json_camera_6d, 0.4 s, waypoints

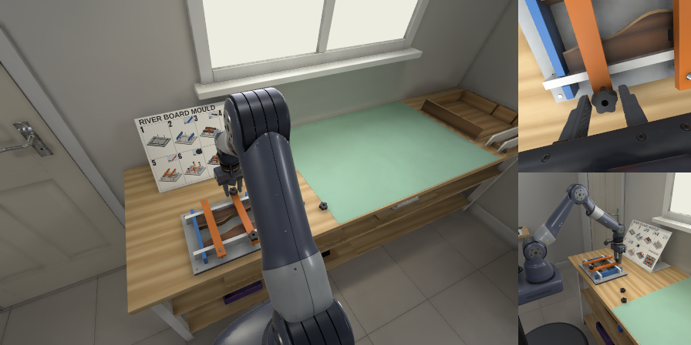R -95 68 872, -1 71 70, -90 30 -31, 39. Base. Camera 1524, 0 -71 -71
{"arm": {"position": [-0.095, 0.068, 0.872], "rotation": [0.435, 0.634, -0.639, -0.900, 0.302, -0.314], "gripper": 0.039}, "base": [0.000, 0.000, 0.000]}

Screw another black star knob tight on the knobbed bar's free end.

{"arm": {"position": [-0.095, 0.067, 0.872], "rotation": [0.969, 0.174, -0.172, -0.245, 0.677, -0.694], "gripper": 0.039}, "base": [0.000, 0.000, 0.000]}
